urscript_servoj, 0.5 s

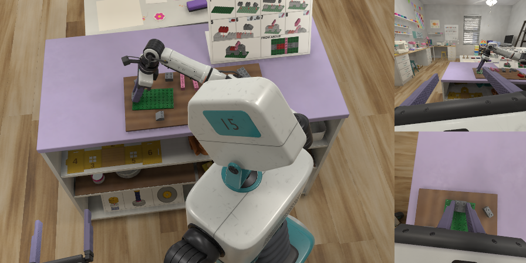R joints 66 19 -40 57 -125 88 -21, 672 -177 844, 26 25 -93, 68 -74 -1, 30. L joints -12 36 56 123 -67 77 -29, 395 355 1065, 74 -67 -10, -65 -74 16, 128. Torso joints 293. Base. Camera -164 439 2182, 35 -40 -85, -77 -64 -1
servoj([1.1492, 0.3288, -0.7029, 0.9873, -2.1903, 1.5309, -0.3656]) # right
rq_move(194) # right
servoj([-0.2075, 0.6255, 0.9810, 2.1460, -1.1765, 1.3379, -0.5104]) # left
rq_move(0) # left
set_torso([0.293])
set_base([0.000, 0.000, 0.0000])

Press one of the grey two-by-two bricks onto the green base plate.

servoj([1.1307, 0.3220, -0.7117, 0.9612, -2.1965, 1.4950, -0.3812]) # right
rq_move(255) # right
servoj([-0.2057, 0.6285, 0.9758, 2.1440, -1.1794, 1.3353, -0.5096]) # left
set_base([0.000, 0.000, 0.0003])
